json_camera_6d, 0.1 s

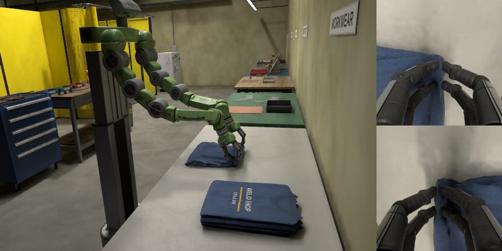R 255 173 1512, 47 87 12, -84 39 38, 0, tips 18 -9 148, 18 8 147, -18 8 146, -18 -9 147. L 317 112 1710, 47 87 12, 84 -40 -38, 1, tips 18 10 146, 18 -8 146, -18 -9 147, -18 10 147. Base. Camera 1448, -5 -96 -28
{"right": {"position": [0.255, 0.173, 1.512], "rotation": [-0.286, 0.283, -0.915, -0.836, 0.394, 0.383], "gripper": 0.000, "thumb": [0.018, -0.009, 0.148], "index": [0.018, 0.008, 0.147], "middle": [-0.018, 0.008, 0.146], "ring": [-0.018, -0.009, 0.147]}, "left": {"position": [0.317, 0.112, 1.710], "rotation": [0.281, -0.281, 0.917, 0.837, -0.395, -0.378], "gripper": 0.001, "thumb": [0.018, 0.010, 0.146], "index": [0.018, -0.008, 0.146], "middle": [-0.018, -0.009, 0.147], "ring": [-0.018, 0.010, 0.147]}, "base": [0.000, 0.000, 0.000]}

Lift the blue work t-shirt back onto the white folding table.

{"right": {"position": [0.259, 0.178, 1.512], "rotation": [-0.286, 0.284, -0.915, -0.836, 0.393, 0.383], "gripper": 0.000, "thumb": [0.019, 0.020, 0.131], "index": [0.018, -0.030, 0.122], "middle": [-0.018, -0.025, 0.124], "ring": [-0.018, 0.026, 0.123]}, "left": {"position": [0.320, 0.117, 1.710], "rotation": [0.282, -0.281, 0.917, 0.836, -0.397, -0.379], "gripper": 0.000, "thumb": [0.018, -0.013, 0.133], "index": [0.018, 0.026, 0.125], "middle": [-0.018, 0.026, 0.124], "ring": [-0.018, -0.025, 0.125]}, "base": [0.000, 0.000, 0.000]}
